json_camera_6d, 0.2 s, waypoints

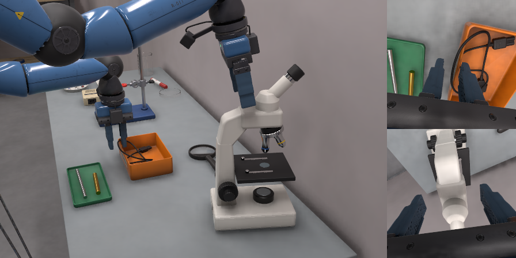R 103 -75 913, 23 88 41, -7 -41 91, 88. L -216 39 1256, 3 91 41, 94 -16 30, 26. Base. Camera 1411, -3 -91 -41
{"right": {"position": [0.103, -0.075, 0.913], "rotation": [-0.971, 0.237, 0.033, -0.069, -0.406, 0.911], "gripper": 0.088}, "left": {"position": [-0.216, 0.039, 1.256], "rotation": [-0.336, -0.376, 0.863, 0.941, -0.161, 0.297], "gripper": 0.026}, "base": [0.000, 0.000, 0.000]}

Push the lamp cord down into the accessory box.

{"right": {"position": [0.103, -0.075, 0.913], "rotation": [-0.971, 0.237, 0.032, -0.069, -0.406, 0.911], "gripper": 0.088}, "left": {"position": [-0.216, 0.042, 1.257], "rotation": [-0.338, -0.377, 0.862, 0.941, -0.163, 0.298], "gripper": 0.026}, "base": [0.000, 0.000, 0.000]}
